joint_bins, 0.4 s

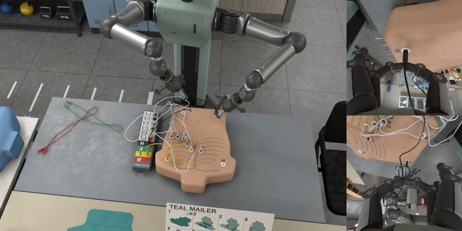R joints 111 13 -92 80 -69 38 -44, 524 101 308, -17 47 -87, -84 -53 -13, 0, tips 0 -10 130, 23 77 145, 0 4 133, -23 78 146. L joints 111 72 -121 115 -55 29 -45, 441 248 125, -5 -58 -82, 100 -5 -2, 1, tips 0 11 130, 23 -83 142, 0 -7 132, -23 -90 139. Torso joints 679. Base. Camera 1546 329 1571, -57 -16 -81, -25 97 -2

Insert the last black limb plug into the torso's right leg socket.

128 128 128 128 128 128 128 0 128 128 128 128 128 128 128 128 128 128 128 128 128 128 128 128 128 128 128 35 128 138 132 128 119 122 128 114 134 128 125 126 128 128 128 128
